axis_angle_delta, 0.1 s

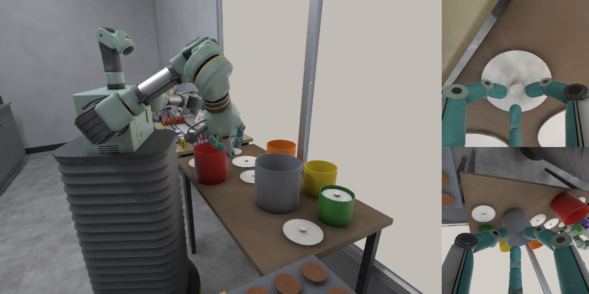R 428 -309 365, 17 47 -87, -14 88 45, 28, tips 0 -22 146, 19 11 147, -19 11 147. L 480 580 31, 0 0 -100, 99 11 0, 29, tips 0 24 133, 18 -11 132, -19 -11 132. Base. Camera 409 -911 589, 0 94 -34, 100 -1 -3

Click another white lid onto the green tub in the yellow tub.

right position: 0.0 0.0 0.0; gripper: 2.9; index: 0.0 0.0 0.0; middle: 0.0 0.0 0.0
left position: 0.0 0.1 -0.2; rotation: 0.55 -0.83 -0.14 0.1; gripper: 3.0; thumb: 0.0 -0.1 0.0; index: 0.1 -0.1 0.1; middle: -0.2 -0.1 0.1
base: 0.0 0.0 0.0
